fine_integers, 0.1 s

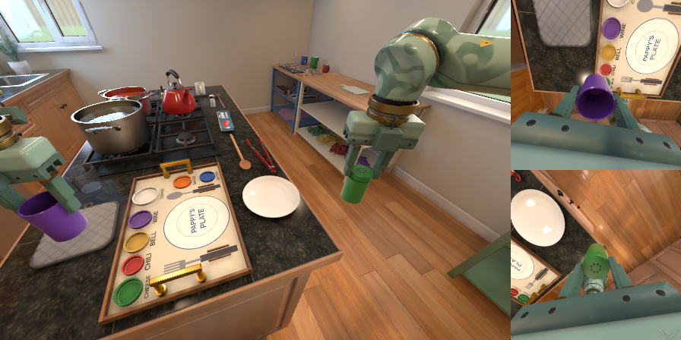R 408 -293 248, -1 0 -100, -35 -94 1, 45. L 409 297 249, -1 0 -100, 1 -100 0, 59. Base. Head -10 39. Camera 140 -15 503, 76 -13 -63, -17 -98 0
40800,-29258,24808,30859,-5571,-69,4549,40910,29653,24862,31380,149,-126,5891,0,0,0,-1741,6809

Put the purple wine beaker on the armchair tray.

40799,-29265,24847,30859,-5569,-71,3564,40904,29663,24875,31380,150,-128,5400,-120,776,-36,-1739,6809
